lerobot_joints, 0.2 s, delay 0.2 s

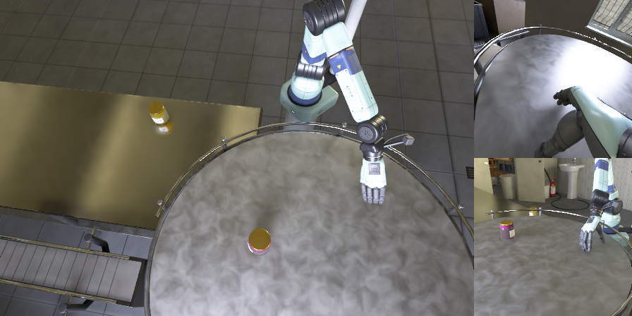R joints -38 20 39 105 -37 22 59, 185 539 188, -24 20 -95, 68 73 -2, 96, tips 15 -13 123, 21 106 124, 4 99 126, -12 105 122, -28 104 102. Camera 766 580 1223, -22 -38 -90, -81 59 -5
{"j1.pos": -37.9, "j2.pos": 20.5, "j3.pos": 38.7, "j4.pos": 105.4, "j5.pos": -36.9, "j6.pos": 21.8, "j7.pos": 59.4, "grip.pos": 100, "thumb_x.pos": 14.8, "thumb_y.pos": -12.7, "thumb_z.pos": 122.6, "index_x.pos": 20.6, "index_y.pos": 105.8, "index_z.pos": 124.1, "middle_x.pos": 3.9, "middle_y.pos": 98.7, "middle_z.pos": 125.8, "ring_x.pos": -12.3, "ring_y.pos": 105.1, "ring_z.pos": 121.9, "little_x.pos": -27.9, "little_y.pos": 104.3, "little_z.pos": 102.2}

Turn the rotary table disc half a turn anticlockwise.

{"j1.pos": -19.0, "j2.pos": 9.8, "j3.pos": 46.4, "j4.pos": 118.4, "j5.pos": -20.8, "j6.pos": 19.0, "j7.pos": 47.7, "grip.pos": 100, "thumb_x.pos": 14.7, "thumb_y.pos": -12.8, "thumb_z.pos": 122.6, "index_x.pos": 20.5, "index_y.pos": 106.0, "index_z.pos": 124.4, "middle_x.pos": 1.0, "middle_y.pos": 110.9, "middle_z.pos": 125.7, "ring_x.pos": -14.6, "ring_y.pos": 100.1, "ring_z.pos": 124.0, "little_x.pos": -27.8, "little_y.pos": 104.6, "little_z.pos": 102.4}
